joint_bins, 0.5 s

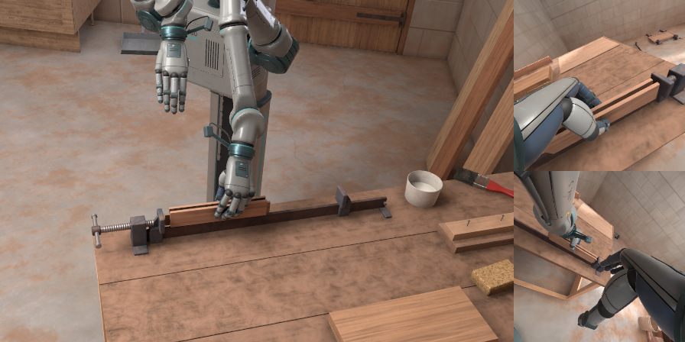R joints 157 13 60 109 111 50 -146, 416 120 259, 0 0 -100, 82 57 0, 93, tips 15 -10 122, 21 103 119, 4 105 123, -13 105 119, -28 101 98. L joints 149 -14 -24 124 -58 23 94, 535 321 74, 23 -25 -94, -74 -68 0, 17, tips 15 -31 122, 21 -62 123, 4 -62 123, -12 -62 119, -27 -60 108. Torso joints 698. Camera 1522 898 1062, -72 -35 -60, -49 87 8

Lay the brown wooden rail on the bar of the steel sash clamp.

128 128 128 128 128 128 128 255 128 128 128 128 128 128 128 128 128 128 128 128 128 128 128 126 131 129 127 136 127 119 5 128 128 128 128 128 128 128 128 128 128 128 128 128 128 128 128
